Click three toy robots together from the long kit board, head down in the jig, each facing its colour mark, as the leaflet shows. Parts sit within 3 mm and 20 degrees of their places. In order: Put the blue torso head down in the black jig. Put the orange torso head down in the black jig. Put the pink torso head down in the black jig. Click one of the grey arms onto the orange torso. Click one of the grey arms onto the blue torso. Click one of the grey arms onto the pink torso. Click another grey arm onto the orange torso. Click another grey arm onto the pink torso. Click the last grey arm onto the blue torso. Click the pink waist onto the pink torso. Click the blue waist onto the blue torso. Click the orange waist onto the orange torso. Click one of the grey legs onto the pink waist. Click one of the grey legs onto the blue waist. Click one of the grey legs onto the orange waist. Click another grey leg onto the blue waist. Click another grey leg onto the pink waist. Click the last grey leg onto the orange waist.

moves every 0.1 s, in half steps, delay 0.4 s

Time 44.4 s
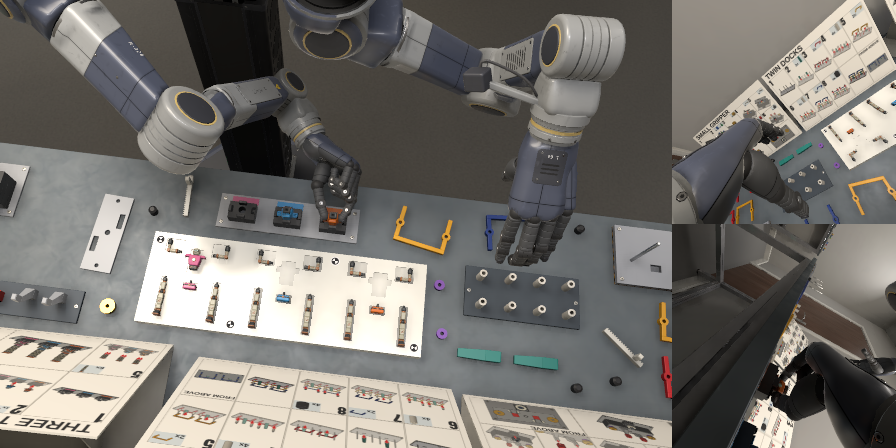C569 R507742345491520403600498490007t516530624i516560626m507545562r490543556l478542551e453678350 L563682322500600500512500599096t515512623i521394624m504394625r487393622l472396602e569697384

hold
hold
Rt501512497i502487496
Rt500504499i500496499
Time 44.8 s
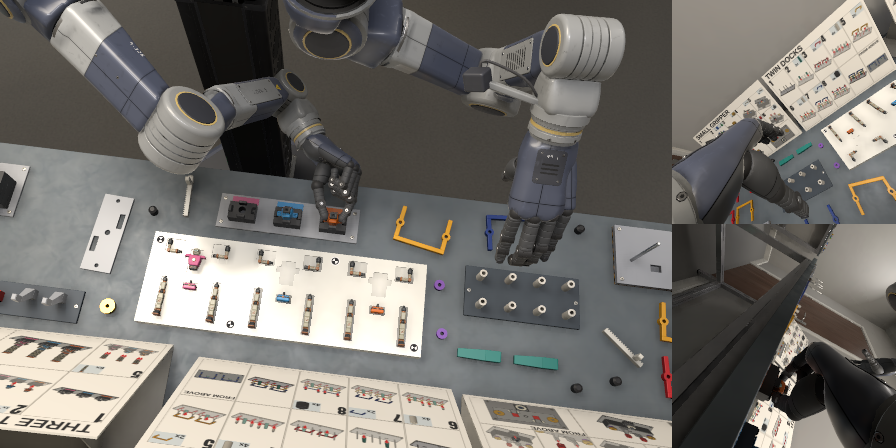C569 R507742345491520402600498490007t515531624i516560626m507545562r490543556l478542551e453679350 L563682322500600500512500599096t515512623i521394624m504394625r487393622l472396602e569697384

Rt500499500i500501500
Rt500498500i500502500
Rt500497500i500503500
Rt500496500i500504500
Rt500494500i499507499m500499505r500499504l501498503
Rt500497500i499505499m500499504r500499503l500499503
Rm500498508r500498507l501498506
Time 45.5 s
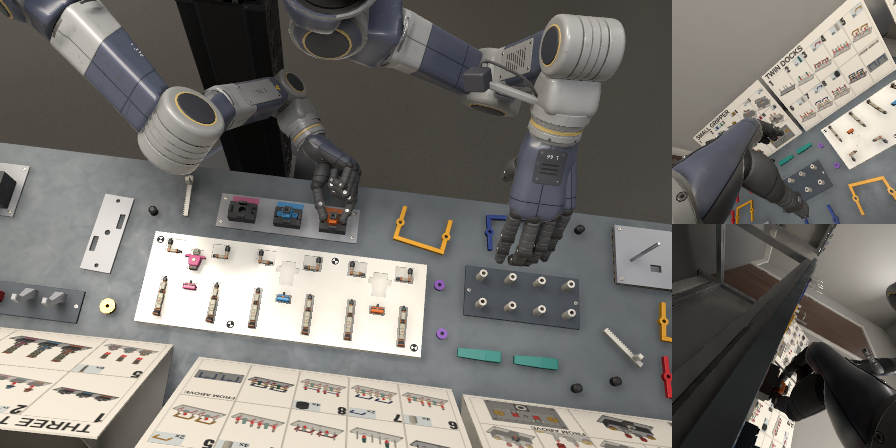C569 R507742345491520403600498490010t515529624i516562626m507545562r490543556l478542551e452679350 L563682322500600500512500599096t515512623i521394624m504394625r487393622l472396602e569697384

Ri500501500m500499507r500499504l500499504
Rm500498504l500500503
Rm500500502r500500502l500500502
Rm499500502r500500502
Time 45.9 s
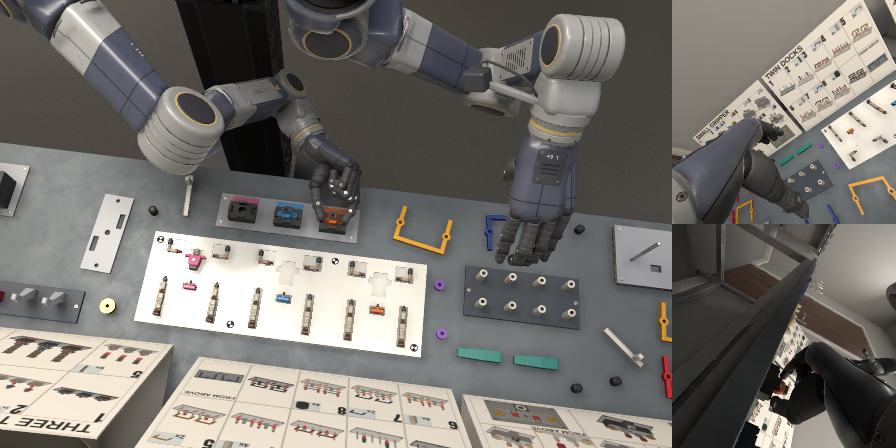C569 R507742345491520403600498490018t515524624i515568625m507544566r490542558l478540553e452679350 L563682322500600500512500599096t515512623i521394624m504394625r487393622l472396602e569697384

Rr500500502
Rr500500502l501500501
R499498504m500501501r500500502
R500496508m500501501
R500492515
